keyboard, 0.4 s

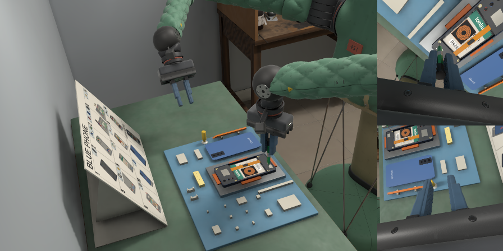R -79 671 1030, 22 71 -67, -95 0 -31, 24. L 148 715 824, 0 100 0, -78 0 62, 12. Camera 829, -6 60 80, 99 10 0

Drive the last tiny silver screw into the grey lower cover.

L> e46 x12
